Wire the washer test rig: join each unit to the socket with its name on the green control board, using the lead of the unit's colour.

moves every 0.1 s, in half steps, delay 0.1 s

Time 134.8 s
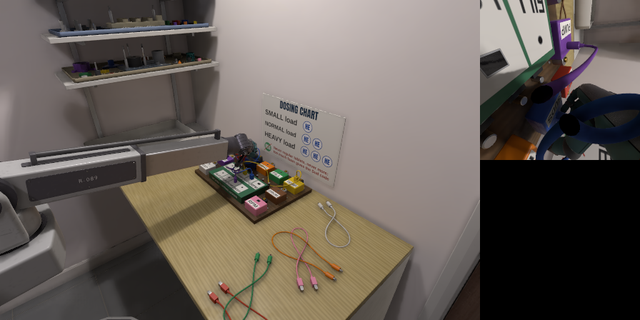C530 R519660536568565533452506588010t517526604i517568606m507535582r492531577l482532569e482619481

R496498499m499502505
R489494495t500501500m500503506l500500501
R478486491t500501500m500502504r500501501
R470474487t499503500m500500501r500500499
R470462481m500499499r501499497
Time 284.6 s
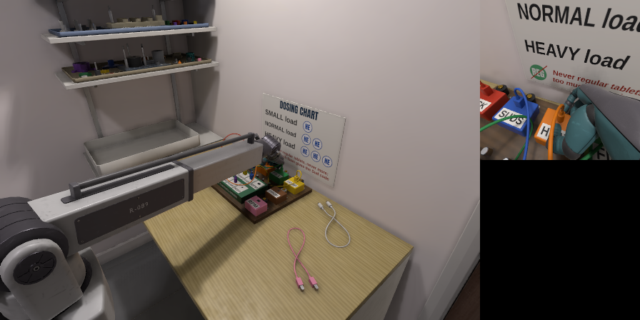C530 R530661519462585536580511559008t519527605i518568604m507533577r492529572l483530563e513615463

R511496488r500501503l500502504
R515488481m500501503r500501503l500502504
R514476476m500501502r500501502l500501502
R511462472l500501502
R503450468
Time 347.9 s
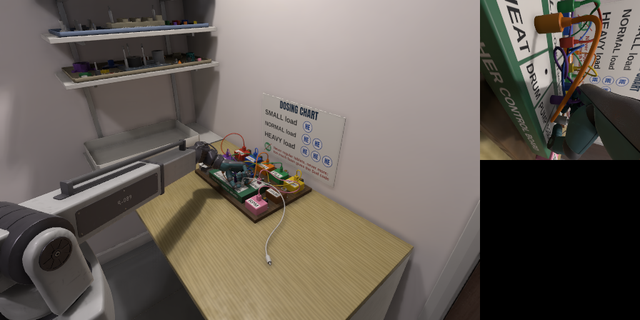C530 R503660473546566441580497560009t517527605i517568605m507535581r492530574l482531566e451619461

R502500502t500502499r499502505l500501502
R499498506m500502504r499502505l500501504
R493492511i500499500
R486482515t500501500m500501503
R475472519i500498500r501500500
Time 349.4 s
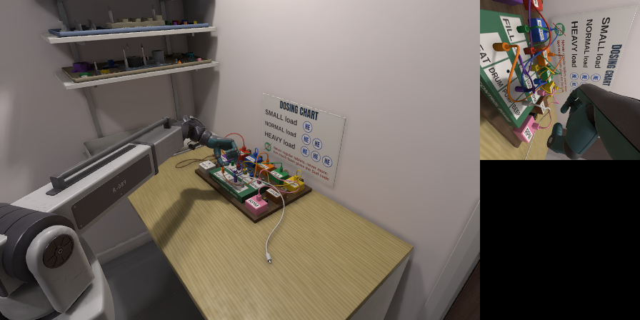C530 R493633470543567439583498556007t518529604i518567605m506536587r491531579l482532570e442596460

R534528413498514500500
R535528412498514500500
R537530412500512502500
R536530414500512502500
R537530412498514500500
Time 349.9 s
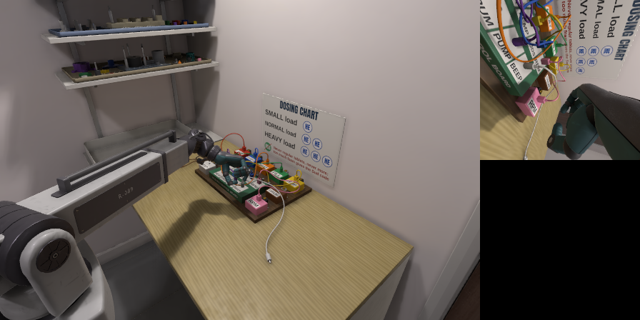C530 R501640446535566434589499546007t518529604i518567605m506536587r491531579l482532570e449602443

R535528412498514500500
R535528412500512500500
R534530413500512502500
R537530412498514502500
R536528414498514500500
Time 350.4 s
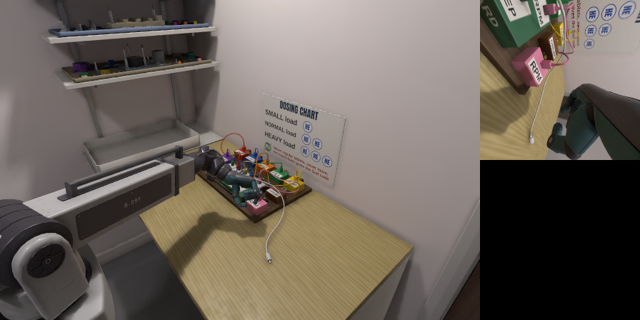C530 R509648423527566430593500536007t518529604i518567605m506536587r491531579l482532570e457608426

R537528412500512500500
R536528414500512500500
R536528414498512500500
R533530419498512500500
R529532427500510502500
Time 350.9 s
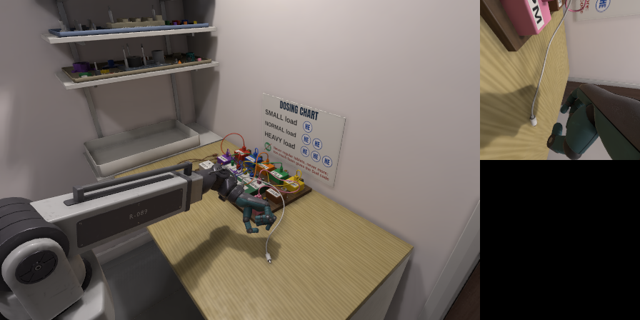C530 R517656399519565427597500525007t518529604i518567605m506536587r491531579l482532570e466614410

R523534444500508502500
R514540466
R507538485498502500500
R503530497
R502518500
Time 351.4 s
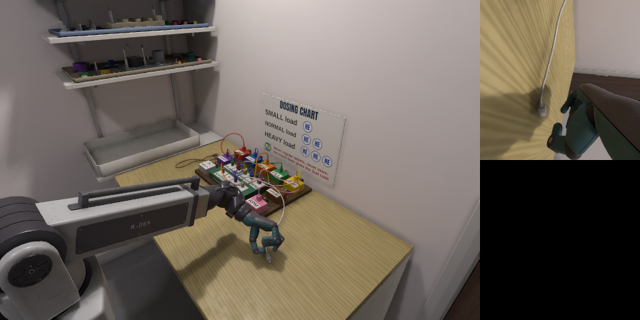C530 R521665389515565425598501520007t518529604i518567605m506536587r491531579l482532570e471621402

hold
R502502500
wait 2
R503506505502500500500
R502512509
R502520511502502498500
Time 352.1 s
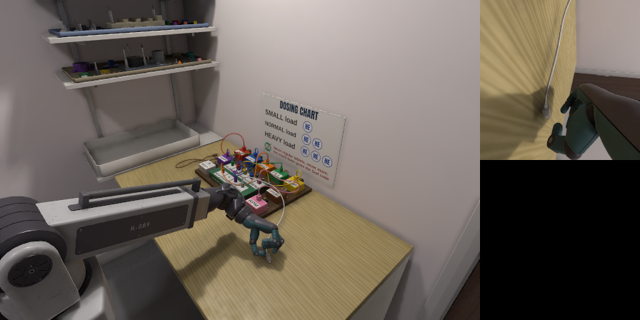C530 R521667389515565425598500520007t518529604i518567605m506536587r491531579l482532570e471623402

R502524511
R502524509
R502522502
R502518500
R502512500
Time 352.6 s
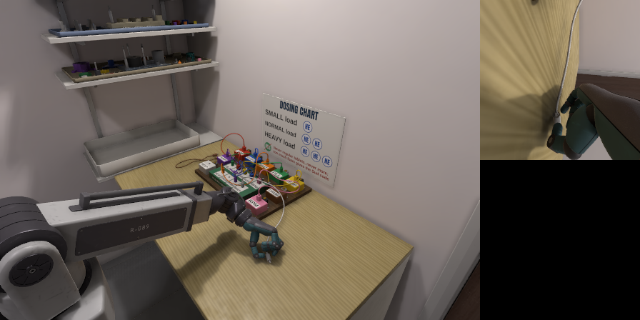C530 R521673391515566426598499519007t518529604i518567605m506536587r491531579l482532570e471628404

hold
hold
Rt500501500i500498500
Rt500505500i501495499
hold
Ri501495499
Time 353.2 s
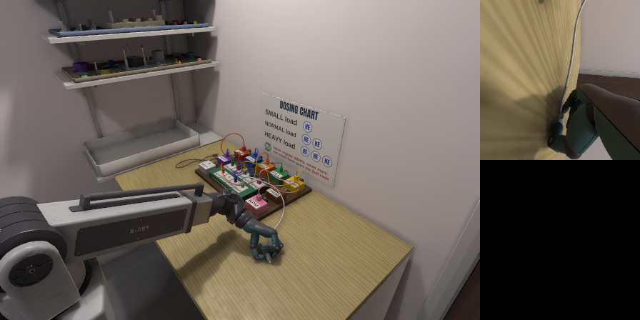C530 R521674391515566426598499519004t517531604i518565605m506536587r491531579l482532570e472629404

Ri500495499
hold
Rt500501500i501495499
Rt501501498i501497498
Rt501510494i502489493m500499497r500499496l501500498
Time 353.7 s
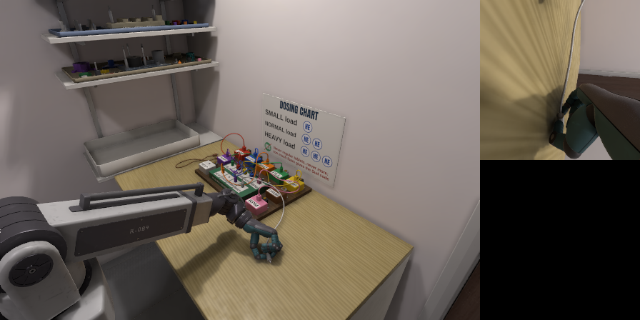C530 R521674391515566426598499519000t517534604i519560604m506536587r491531579l482532570e472629404

Rt503517489i504483488m500498496l501499496
Rt502518490m500498496r500499496l502499496
R502498500t502515492i503487493m500498496r500499496l502499496
R502492500t501511495i501492496m500498496r500499496l502500496
R502484498t501510495m500499496r500499496l501499496
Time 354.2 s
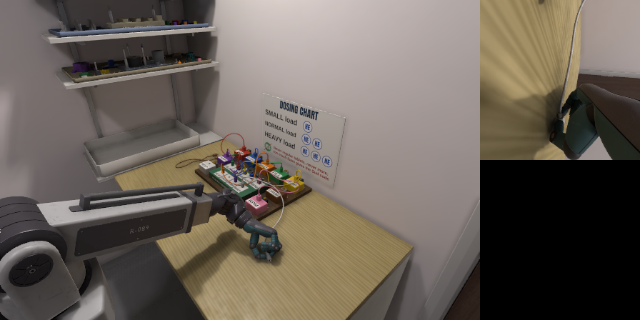C530 R521674391514566426598500519000t517536604i519558603m506534582r492530574l483531565e471629404

R502478498m500499496r500499496l501499496
R502470500i502491495m500499496r500499496l500499496
R502464500m500499496r500499496
R502468500m500499496r500499496
R502478500m500499496r500499496l500501499
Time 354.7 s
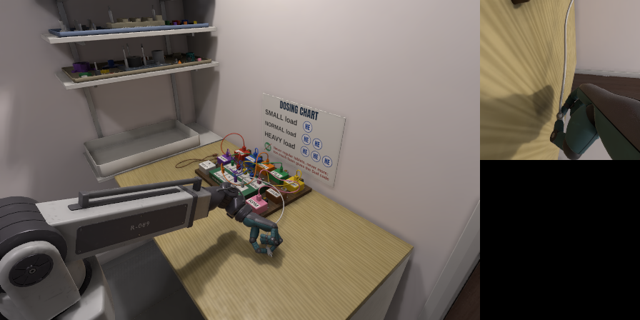C530 R521666391514566426598500519000t517536604i519559604m507533576r492528569l484530559e471623404

R502488500m500499496r500500496l500501499
hold
Rm500500497r500500497l500501499
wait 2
R499486504502498502500
R498466510505498505500t502510493i501491495m500501500r500501498
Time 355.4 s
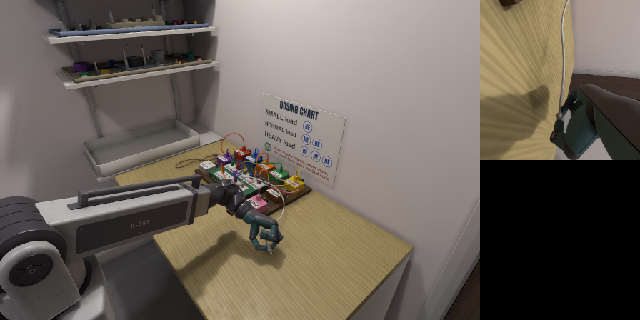C530 R521664391514566426598500519000t517536604i519559604m507532570r492528565l483531556e471621404

R494440515508494508500
R491418521509492512500
R489402528511490515500t501511493i502490494
R490396533511490515500t502513492i503488493l501500501
R488396532513488515500t502515490i503486491
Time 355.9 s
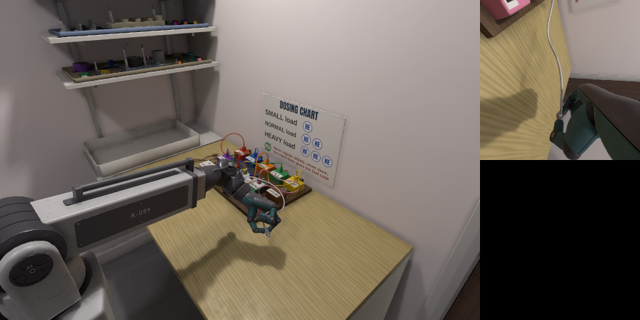C530 R519647396513572432597506525000t518536604i519559604m507533570r492529564l483531556e470603403

R486396534512488517500t502517488i503484490
R484400535514486520500t503519486i504483488
R483404537516486520500t503521485i504481487
R482408541517484522500
R482416543517484522500
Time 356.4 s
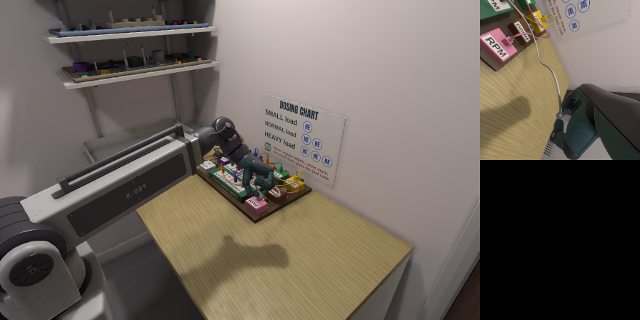C530 R514621406508582443591517538000t518536604i519558604m507533570r492529564l483531556e470576403

R483426545519484525500
R483438547519484525500
R483450547519482525500
R483462545519482525500
R483468545521484525500
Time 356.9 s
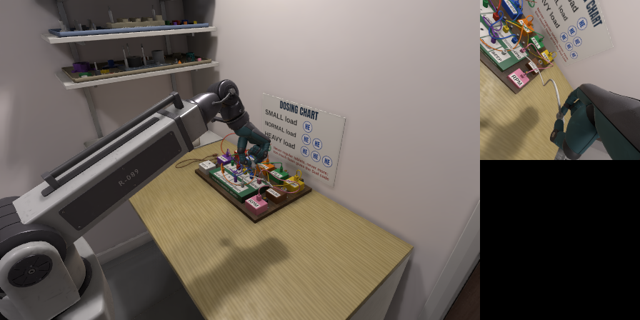C530 R509602418498591458579527555000t517536604i519558604m507533570r492529564l483531556e474556404

R483470547521484525500
R483472547519484525500
R483474547519484525500
R483474547521484525500
R483472545521484525500
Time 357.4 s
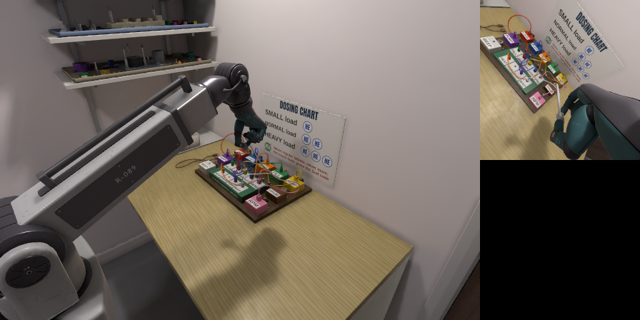C530 R503594431484595473563531571000t517536604i519558604m507533570r492529564l483531556e480547406

R483472545521482525500
R483472547519482525500
R483474545519484525500
R483474547519484525500
R485476546519484525500
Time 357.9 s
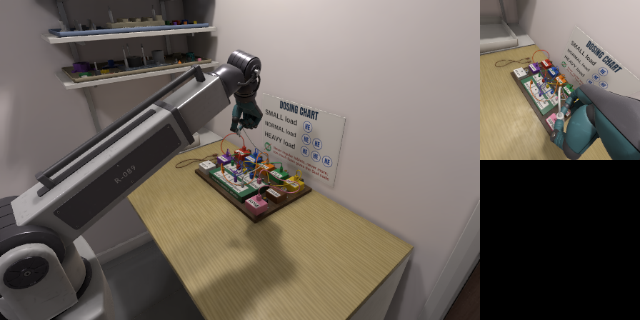C530 R497587444467593486544528585000t517536604i519558604m507533570r492529564l483531556e488542410

R486478544517486524500
R490484533514490518500
R493490521510494510500
R498494510505496507500t503519485i503483488
Rt503515489i503487492m500499499r499500498l500500499
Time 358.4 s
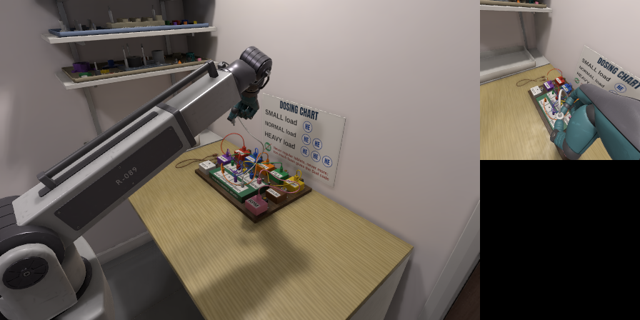C530 R493581454453588494530522593000t517536604i519558604m507533570r492529564l483531556e495542414

R502500500t502510492i501491495
Rt502510493i501492496
Rr500500499l501500501
Rm500501500
hold
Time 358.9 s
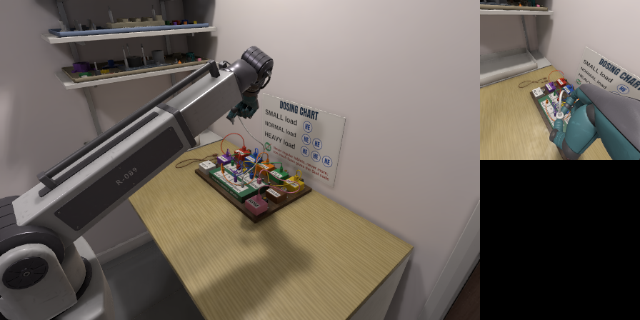C530 R493581454452587494529522593000t519536604i519559605m507532569r492529563l483531555e495542415

hold
hold
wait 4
R498510510502500500500
R491522522t501514490i503487491m500500501r500501500l501500502
R482540541503502503500t501515489i503485490
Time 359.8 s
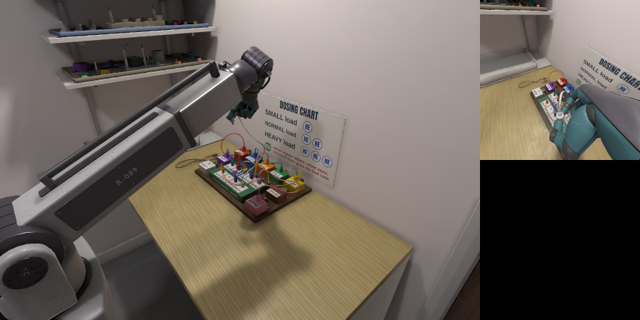C530 R493582455452587494529522593000t519536604i519559605m507532570r492529563l483531556e495542415

R474556558505504505500t501517489i503484490
R470566569505504505500t502519487i504483489
R467568572505506503500t503522484i504480486
R465570572505506503500t504524483i505477481
R465570570507504504500t504527479i506475478
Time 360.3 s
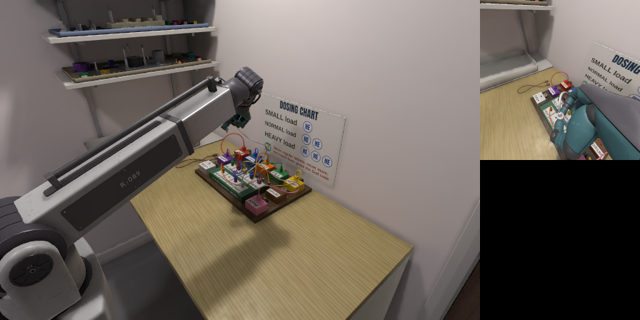C530 R486596470448586498530520593000t517536604i519559604m507532570r492529564l483531557e490556426

R467572572507504504500t505529475i507474474m500500499
R466572574507506504500t506532472i508472471r499500498
R466572574505506505500
R467570572505506505500
R466570574507504504500t506531471
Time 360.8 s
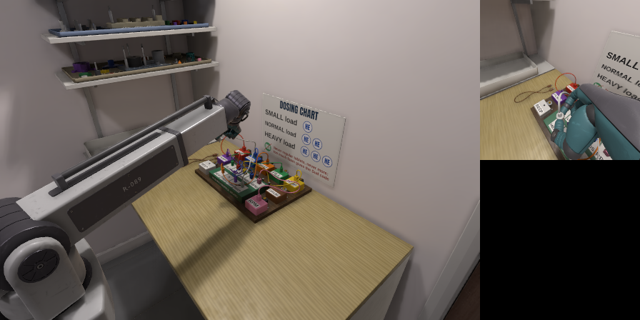C530 R476615489445583504533517593000t517537604i519559604m507532570r492529564l483531557e483573440

R465570572507504504500
R467572572507506504500
R467572572507506504500
R467570572507504506500
R467570570505504505500
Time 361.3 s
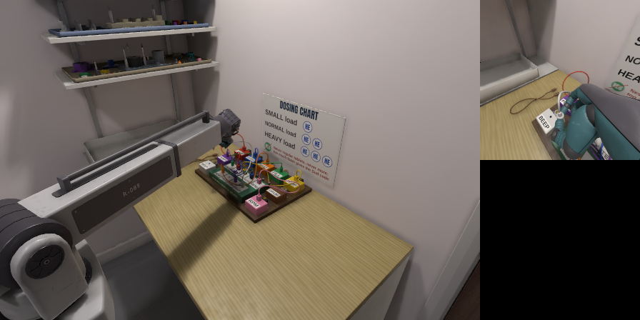C530 R467633509442581511536513592000t517538604i519559604m507532570r492529564l483531557e476591455

R472568561505506503500
R479564548
R487554530504502501500
R497546514
R500534502t506529473i508472472
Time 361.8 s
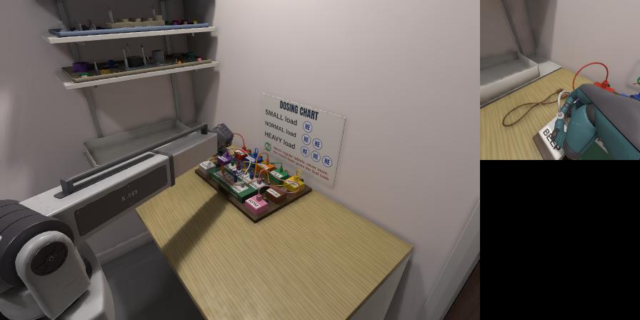C530 R460650524440579515538511592000t517538604i519559604m507532570r492529564l483531557e471607467

R502518500t505526478i507474477m500499499r500499497l500500499
R502508498t504523482i506477481m500499498l500500497
Rt503519486i505480486
Rt503516489i504483489l501500499
Rm500500501l501500501
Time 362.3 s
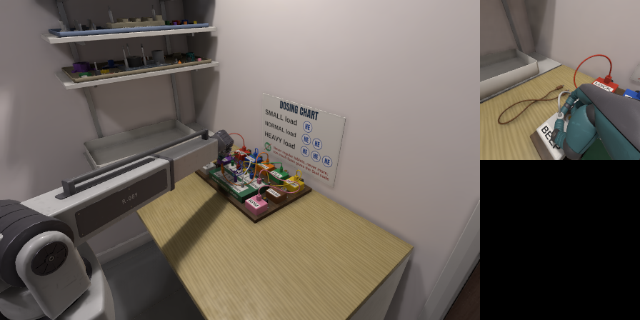C530 R460655524440579516538511592000t517537605i519559604m507532568r492528562l483531554e471612468

hold
Rm500501502r500501500l501500502
hold
hold
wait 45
R500500498
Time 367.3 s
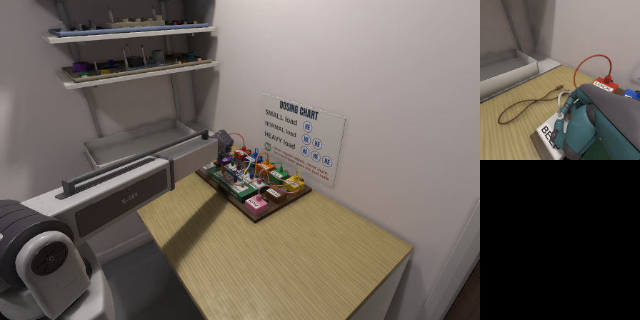C530 R460655524440579516538511592000t517536604i519558604m507532570r493529563l483531555e471612468

R500504498498500502500
R501506496
R500508498
R502508498500500502500
R502510498
R502510498
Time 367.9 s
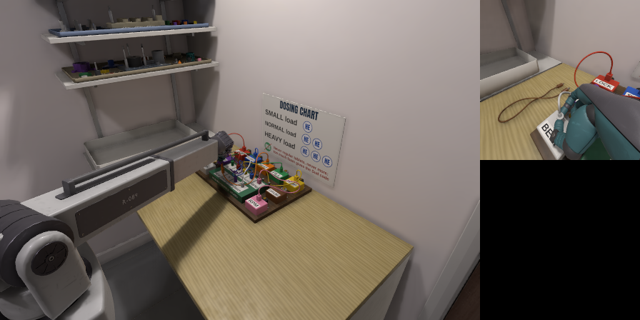C530 R460657524439578515538512592000t517536604i519558604m507532570r493529563l483531555e471613468

R502510498
R502510498
R504514499t502520486i504481486r499500500l500500502
R502518498t503523483i505479483
R503520497t503526480i506477480
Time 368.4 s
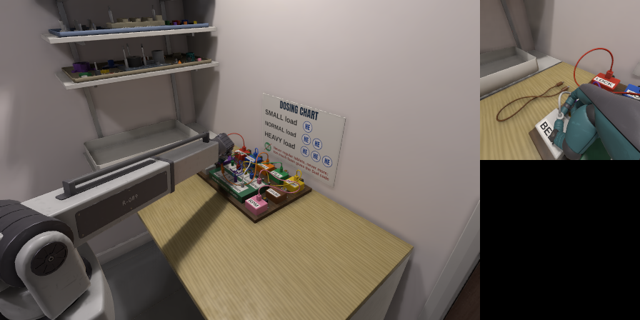C530 R460659524439578515538512592000t518536604i519558603m507532570r492529563l483531556e472615468

R500520498t504528477i506475477l501500501
R500516498t505531473i507473473
Rt505532472i508473472
R502512498i507472472
R502508498
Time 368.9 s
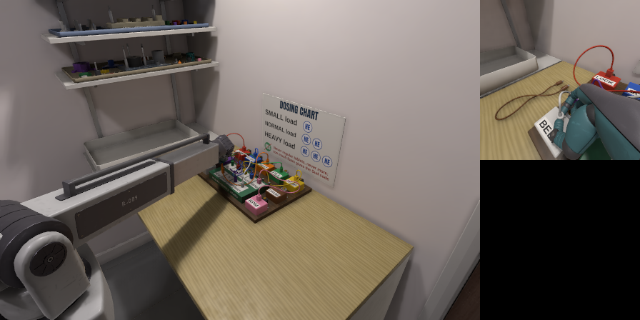C530 R460661524439578515538512592000t518537603i519559602m507532570r492529564l483531556e472617468

R502504500
R502502500
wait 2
Rt504528476i506473476m500500501r500501500l500500502
Rt502516488i503484489m500501508r500501505
Rt500499498i499500500m500503513r499502512l500500509
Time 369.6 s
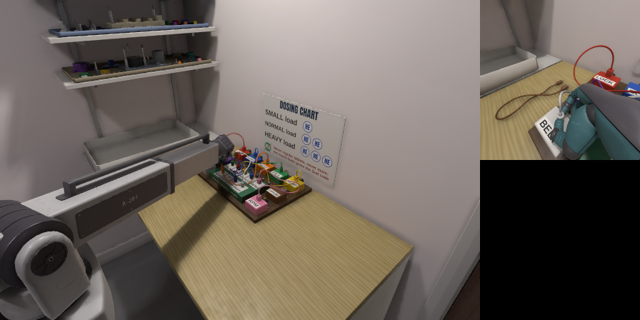C530 R460660524439578515538512592000t518538604i519559603m507532570r492529564l483531557e472616468

Rt499492501i498507502m499504511l500501512
Rt499490502i498508503m499503510r499502509
Rt499491502i499508502r500501503l500501506
Rt500497500i499506502r500501502
Rt500501499i499504501l500501502
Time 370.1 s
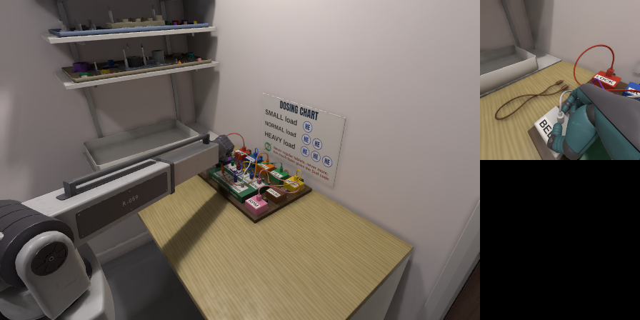C530 R460661524439578515538512592008t517528605i518566605m506536585r491531578l482532568e472616468

R505498497m500500501
R509496496
R514490493i500499500
R519484490
R520478484i500498499
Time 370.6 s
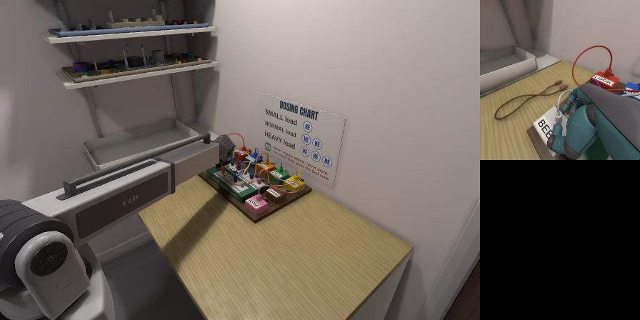C530 R461660523439578515538512592009t517529604i517570606m506536587r491532579l482532570e473616467

R515474481i500498499
R505468479i500498499
R497466479
R493464478
R493462478i500499500
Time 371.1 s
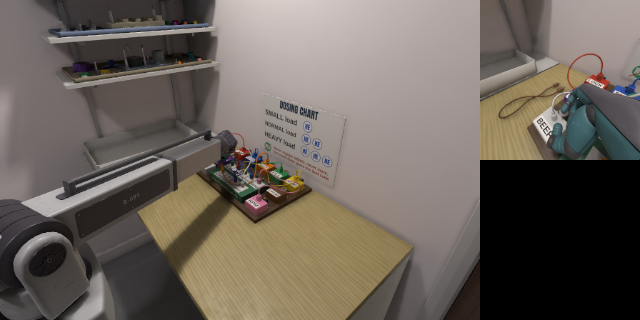C530 R463653518439578515538512592008t517529604i518567605m506536587r491532579l482532570e474609462

R492458480
R489452485500500500500
R488444491
R486438497
R488446499
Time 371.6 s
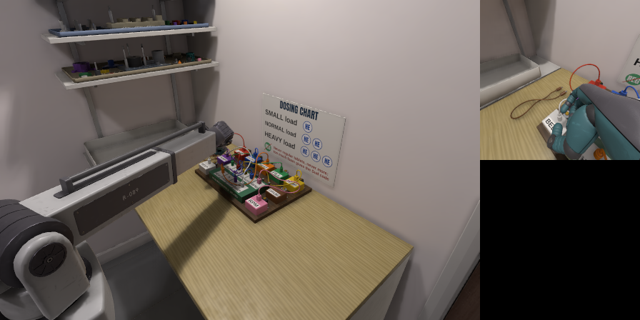C530 R460641514439578515539512591007t517529604i518567605m506536587r491532579l482532570e471599458

R492460500
R498476502
hold
hold
hold
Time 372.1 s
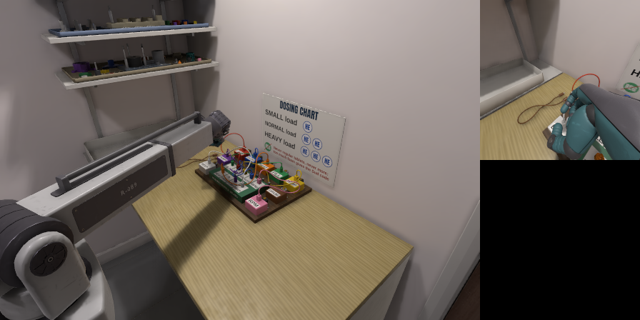C530 R458632514439578515538512592007t517529604i518567605m506536587r491532579l482532570e469591458

R502500498
B500501500
B503509500
B508523500
B513538500
B515545500
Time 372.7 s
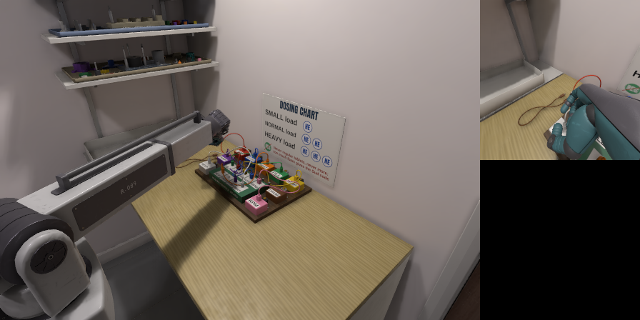C530 R457631517439578515538512592007t517529604i518567605m506536587r491532579l482532570e467592462

B514544500
B511534500
B506519500
hold
hold
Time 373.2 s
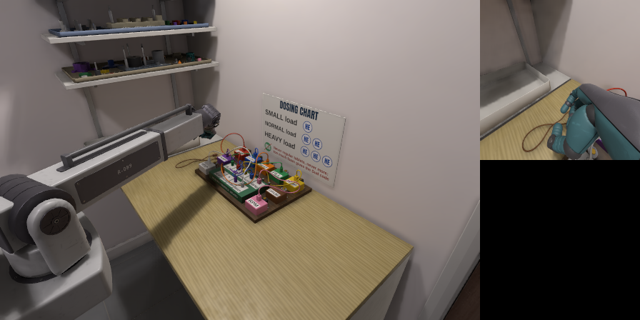C530 R447633537439578515538513592007t517529604i518567605m506536587r491532579l482532570e459591479

hold
hold
hold
hold
hold
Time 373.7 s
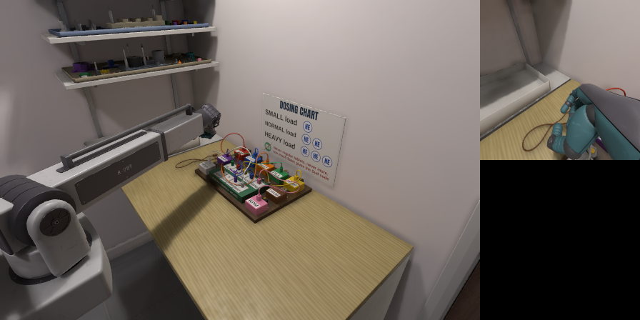C530 R447632536439578515538512592007t517529604i518567605m506536587r491532579l482532570e458592480

R504500501501498496500
R503504505502496492500
R506508512501492486500
R509510516503490478500
R510512519504486472500
